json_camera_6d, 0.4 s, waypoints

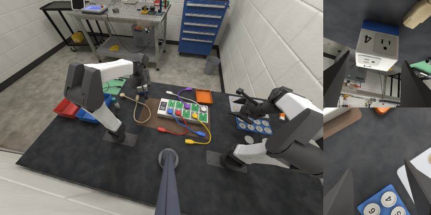R 416 -2 632, -19 13 97, 52 -83 21, 75. L -135 -139 746, -10 2 100, -98 18 -10, 75. Camera 633, 0 -56 -83
{"right": {"position": [0.416, -0.002, 0.632], "rotation": [-0.835, -0.543, -0.088, 0.517, -0.829, 0.213], "gripper": 0.075}, "left": {"position": [-0.135, -0.139, 0.746], "rotation": [0.178, 0.984, -0.004, -0.979, 0.177, -0.100], "gripper": 0.075}}

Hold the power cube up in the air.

{"right": {"position": [0.416, -0.002, 0.632], "rotation": [-0.835, -0.543, -0.088, 0.517, -0.829, 0.213], "gripper": 0.075}, "left": {"position": [-0.137, -0.141, 0.749], "rotation": [0.172, 0.985, -0.013, -0.979, 0.169, -0.113], "gripper": 0.075}}
